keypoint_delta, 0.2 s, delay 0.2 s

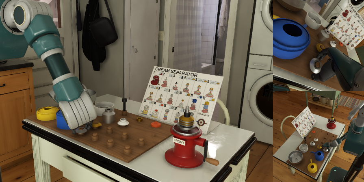R -251 523 1182, 0 100 -1, 68 1 73, 60, tips 15 8 125, 23 83 125, 6 83 126, -10 41 66, -21 40 59. Camera 1329, 0 27 96, 100 -2 0

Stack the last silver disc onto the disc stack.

R500505500515501516486500485t500505500i500495500m500495499r500500497l500500498
